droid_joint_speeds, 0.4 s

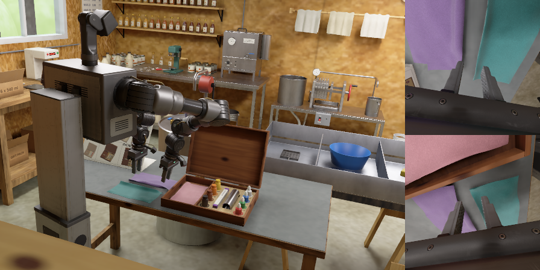R joints 76 23 -118 107 -48 -18 70, 401 -117 94, -3 21 -98, -99 -13 0, 32. L joints 75 1 -116 99 -71 -18 106, 378 61 94, -1 9 -100, -99 -12 -1, 32. Torso joints 904. Base. Camera -951 -1204 924, 79 52 -32, 56 -82 6

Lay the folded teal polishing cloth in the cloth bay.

[0.00, 0.01, 0.00, 0.00, 0.00, 0.00, -0.01, 0.71, 0.00, -0.01, 0.00, -0.01, 0.00, 0.00, 0.00, 0.71, 0.000, 0.000, 0.000, 0.267]
